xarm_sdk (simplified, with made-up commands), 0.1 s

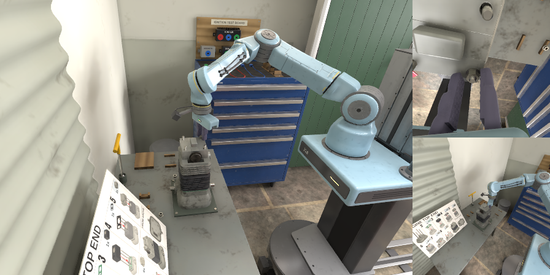R 606 -92 251, 0 0 -100, 42 -91 0, 21. Camera 746 663 691, -18 -84 -51, -98 18 5
arm.set_servo_cartesian([605.6, -91.7, 251.2, 179.8, -0.2, 24.7])
arm.set_gripper_position(250)

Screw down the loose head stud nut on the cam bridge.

arm.set_servo_cartesian([609.9, -89.0, 251.2, 180.2, 0.1, 51.7])
